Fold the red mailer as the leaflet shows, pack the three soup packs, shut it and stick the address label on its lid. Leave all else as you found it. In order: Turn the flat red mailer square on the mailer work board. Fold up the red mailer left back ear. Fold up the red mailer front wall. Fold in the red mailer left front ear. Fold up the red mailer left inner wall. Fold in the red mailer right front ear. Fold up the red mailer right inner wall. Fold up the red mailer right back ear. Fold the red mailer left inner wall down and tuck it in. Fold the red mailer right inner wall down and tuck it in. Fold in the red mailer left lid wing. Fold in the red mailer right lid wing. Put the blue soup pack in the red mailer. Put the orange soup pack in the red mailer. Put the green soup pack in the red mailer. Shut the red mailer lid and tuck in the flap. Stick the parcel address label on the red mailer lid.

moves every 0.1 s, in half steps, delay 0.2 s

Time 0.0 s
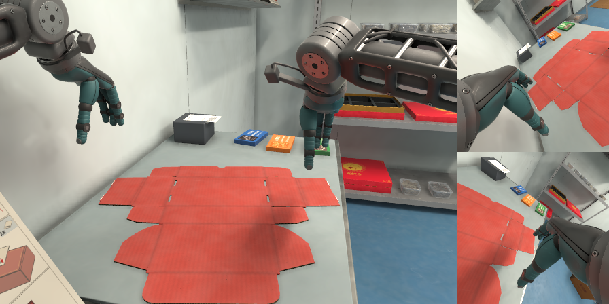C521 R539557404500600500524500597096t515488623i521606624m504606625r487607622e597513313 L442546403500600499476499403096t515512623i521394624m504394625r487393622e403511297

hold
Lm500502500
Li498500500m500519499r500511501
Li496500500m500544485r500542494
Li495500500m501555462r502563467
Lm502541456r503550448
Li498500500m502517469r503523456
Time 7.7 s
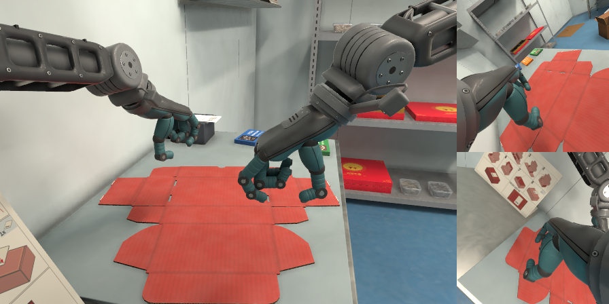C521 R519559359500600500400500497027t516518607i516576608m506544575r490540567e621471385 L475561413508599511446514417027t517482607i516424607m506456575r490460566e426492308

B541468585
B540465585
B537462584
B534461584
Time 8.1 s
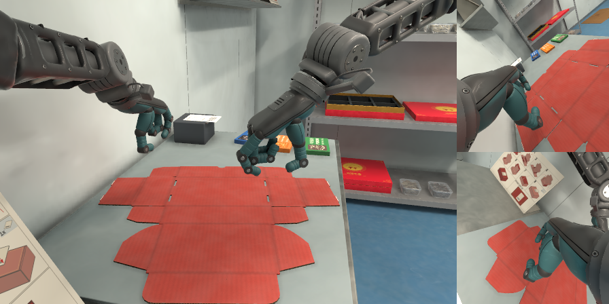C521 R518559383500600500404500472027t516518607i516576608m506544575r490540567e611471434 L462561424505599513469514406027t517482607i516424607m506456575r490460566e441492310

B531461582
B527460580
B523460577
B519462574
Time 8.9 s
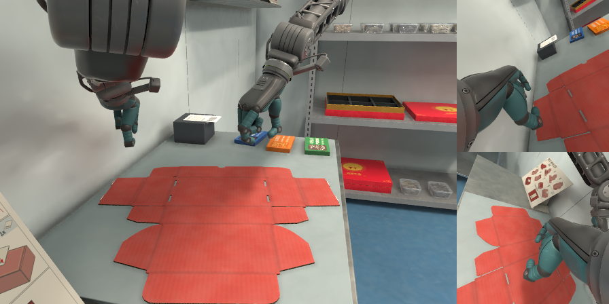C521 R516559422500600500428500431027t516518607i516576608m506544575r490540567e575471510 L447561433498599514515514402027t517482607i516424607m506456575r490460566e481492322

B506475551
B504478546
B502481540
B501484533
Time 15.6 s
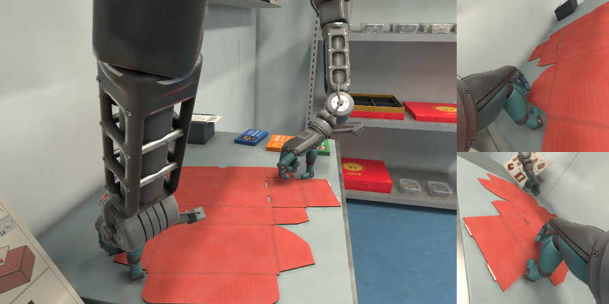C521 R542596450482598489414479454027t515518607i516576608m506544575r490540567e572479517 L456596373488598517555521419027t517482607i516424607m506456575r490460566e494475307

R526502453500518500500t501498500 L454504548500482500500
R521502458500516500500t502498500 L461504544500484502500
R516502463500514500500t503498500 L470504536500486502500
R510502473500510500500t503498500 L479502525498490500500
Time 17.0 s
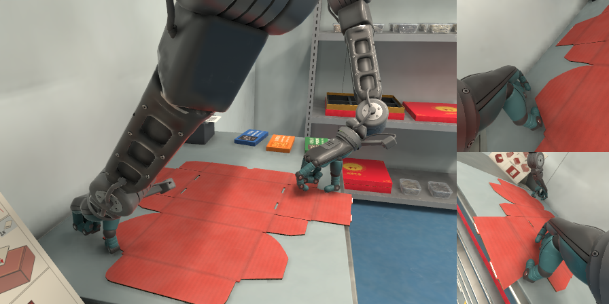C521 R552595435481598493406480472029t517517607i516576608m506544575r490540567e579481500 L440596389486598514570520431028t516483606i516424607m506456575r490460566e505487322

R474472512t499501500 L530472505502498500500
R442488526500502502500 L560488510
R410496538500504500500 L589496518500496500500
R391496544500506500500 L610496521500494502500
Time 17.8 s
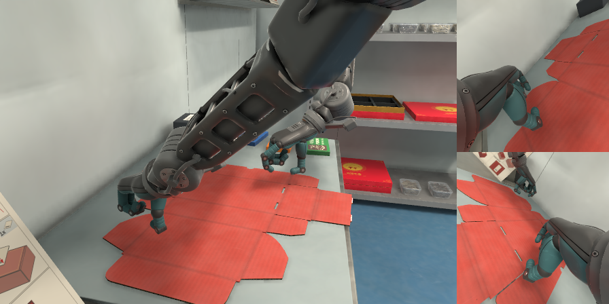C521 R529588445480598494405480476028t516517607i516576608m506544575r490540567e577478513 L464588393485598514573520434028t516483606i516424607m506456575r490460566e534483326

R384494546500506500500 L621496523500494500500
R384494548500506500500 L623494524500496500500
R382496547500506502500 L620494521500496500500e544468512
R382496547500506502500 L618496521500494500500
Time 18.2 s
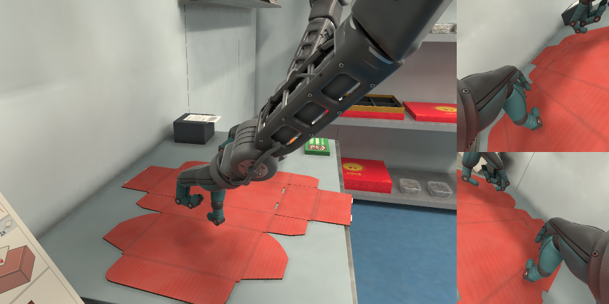C521 R503586456480598495404480479028t516517607i516576608m506544575r490540567e571479517 L490587398484598513575520437028t516483606i516424607m506456575r490460566e551475331

R384494546500504500500 L618496521
R386494548502504500500 L621494525500496500500e523482509
R386498550502506500500 L617498524500494500500e504496501
R393506542 L605508518e490512502
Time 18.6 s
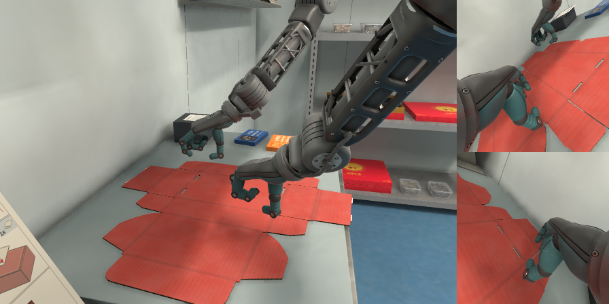C521 R478585466480598495404479483028t516517607i516576608m506544575r490540567e561483519 L516585402484598512577520440028t516483606i516424607m506456575r490460566e560468334

R427524530500504500500 L570526510500498500500e475530508
R464540515 L534542504e466540514
R490532502 L512532499
R496512501
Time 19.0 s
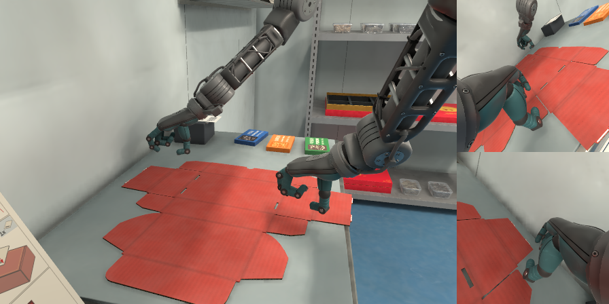C521 R456587476479598497403479486028t516517607i516576608m506544575r490540567e548487519 L537587406483598512579521442028t516483606i516424607m506456575r490460566e559470335

hold
hold
hold
R502504500 L500506498
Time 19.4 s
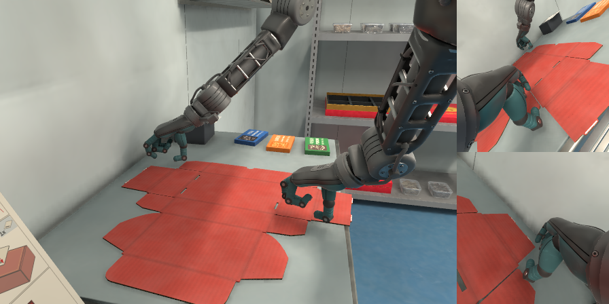C521 R455591476480598497403479486028t516517607i516576608m506544575r490540567e546489516 L539591406483598512579521442028t516483606i516424607m506456575r490460566e556474337

R502510501 L500512498502500500500
R500512500 L500512498
R500510500 L500510498
R500508500 L500508500
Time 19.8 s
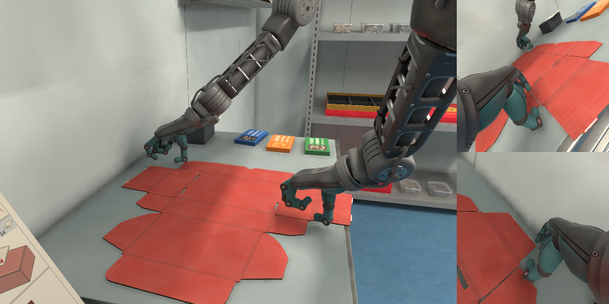C521 R455593476480598497403479486028t516517607i516576608m506544575r490540567e547489515 L539593405483598512579521443028t516483606i516424607m506456575r490460566e555475337

R502508500 L500508502
R501506496 L497506507
R504504491 L494504510
R505504488 L493504512
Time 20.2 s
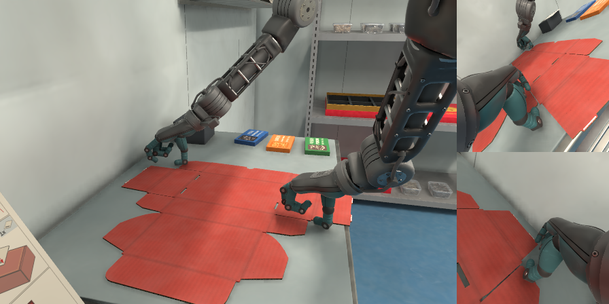C521 R455594476480598497403479486028t516517607i516576608m506544575r490540567e547490513 L539595406483598512579521443028t516483606i516424607m506456575r490460566e554476339

R508504490500498500500 L495504512
R514504499500496500500 L494504501500504500500
R523504511500494500500 L493502489500508500500
R533506517500490500500 L491502481500510500500
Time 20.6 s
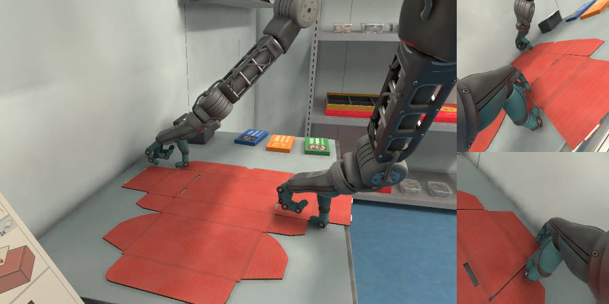C521 R457595474480598497403479485028t516517607i516576608m506544575r490540567e547491511 L537595408483598513579521442028t516483606i516424607m506456575r490460566e553477340

R538504520500488500500 L493504479500510500500
R546504522500486500500t499498500 L488504476500512500500
R551502523500486500500t499496500 L486504475500514500500
R556502520500484500500t499495501 L480504470500516500500
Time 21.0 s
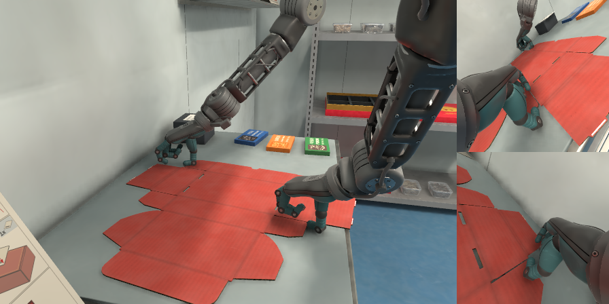C521 R463596477480598495405479478025t517520606i516576608m506544575r490540567e552489512 L536596404484598514575521437027t516482606i516424607m506456575r490460566e551477336

R562500520500482500500t500494501 L478504468500516500500
R568500519498482500500 L472504468500518500500
R572502516498482500500t501495500 L470502468500518500500
R575502511498480500500 L464502468500518502500t499502500
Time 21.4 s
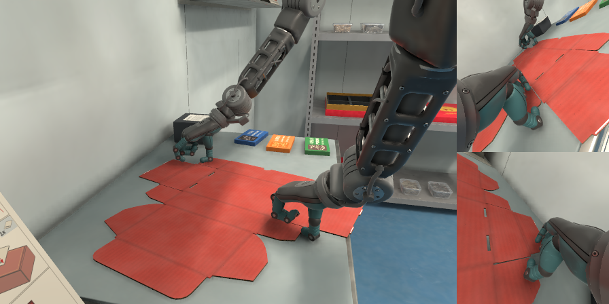C521 R475596482481598494408480467027t515518607i516576608m506544575r490540567e554484522 L532596398486598515567520428027t517482606i516424607m506456575r490460566e547477329

R580502508498480500500 L464504468502520501500
R583502505498482500500 L458504471502520500500
R580502499498482500500 L452504470500518500500
R581504493500482500500t501499500 L448502473500518500500t499502500
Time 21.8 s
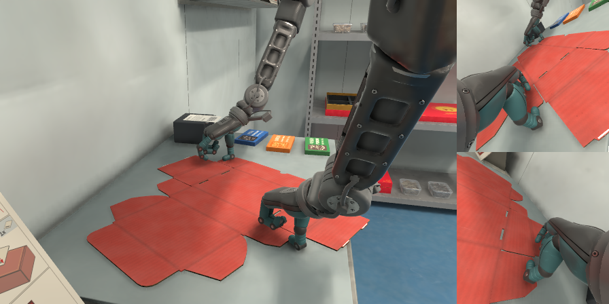C521 R491595484482598491413479455029t516516607i516576608m506544575r490540567e552477533 L525596392488598517556521420027t516482606i516424607m506456575r490460566e540476320

R580502489500484500500t501499499 L447502476500516500500
R579502485498484500500t501500499 L444502480502514501500
R576502482498486500500 L445504486502512501500
R573504477500490500500t501500499 L440504488500510500500
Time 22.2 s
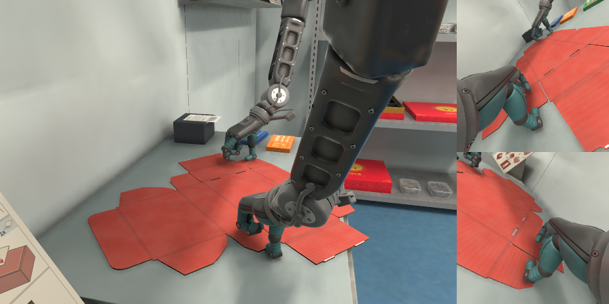C521 R508596482483598489420479444029t516516607i516576608m506544575r490540567e553473537 L515596387491598518546520413028t516483606i516424607m506456575r490460566e529476313

R570504473500494500500 L440504490500508500500
R565502470 L441502493
R558502468 L442502497
R551504465498502500500t501498500 L444502499502498500500
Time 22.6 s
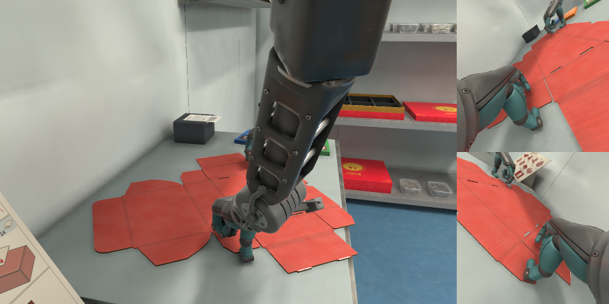C521 R523596477484598488423479439027t516518606i516576608m506544575r490540567e556472536 L503596385492598518540520410028t516483606i516424607m506456575r490460566e519476309

R545504467500504500500 L445502503502496501500
R542502469500506500500 L450504504500494502500
R536502469500508500500 L454504505500492500500
R530504470500508500500t501498500 L458504506500492500500
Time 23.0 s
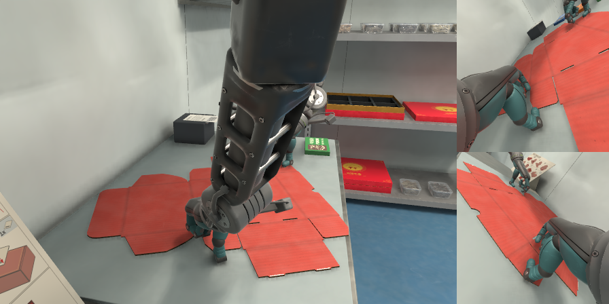C521 R534596470484598488422480440027t516518606i516576608m506544575r490540567e562473533 L491596385491598519541521411028t516483607i516424607m506456575r490460566e513477308

R527504473498508500500 L461502507502492501500
R523502476498506500500 L467502508502494501500
R517502477500506500500 L473502506502494500500
R509504486t502498500 L482504504500496500500
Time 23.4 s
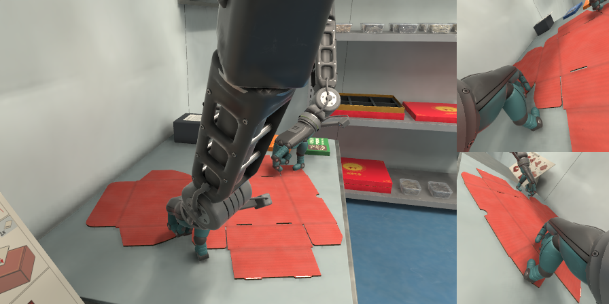C521 R540596465483598488419479445027t515518606i516576608m506544575r490540567e566475528 L483596387491598518546521414028t516483607i516424607m506456575r490460566e511478310

Rt502498500 L492502502
Lt500500501
Rt502498500 Lt500499500
Lt500499500
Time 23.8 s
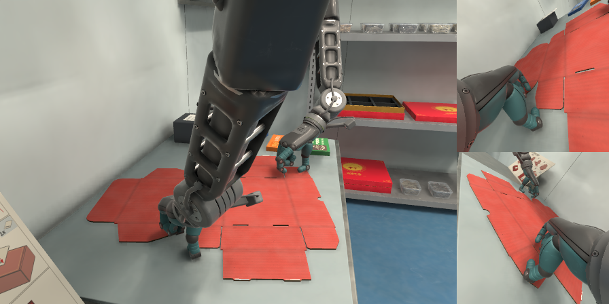C521 R541596462483598489418480446028t516517606i516576608m506544575r490540567e568476526 L480596387490598518548520415029t516483607i516424607m506456575r490460566e511479311

hold
R500502502t501501500i500498500
R503494503t501503500i501497499m500500499r500500499 L497494497t500501500
R506484507t500507499i501493498m500500497r500500497 L495482495
R504468507t500511498i501490497 L497468495
R498460500500498500500t500499500i500502501m500500501r500500501 L501460496500504500500
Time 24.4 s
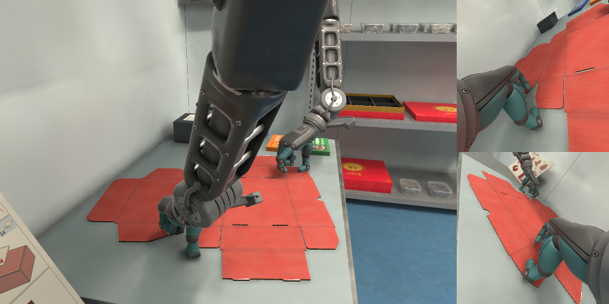C521 R542595462483598489418480446026t517518606i516575607m506544575r490540566e568475527 L480596387490598518548520415028t516483607i516424607m506456575r490460566e511479310

R476468487503484497500i499505502r500500502 L514464499498518499500t500499500
R452482472507470494500 L524474498496532499500
R451490475507472496500 L520484497496528499500
R471492482503480497500 L518492496496520499500
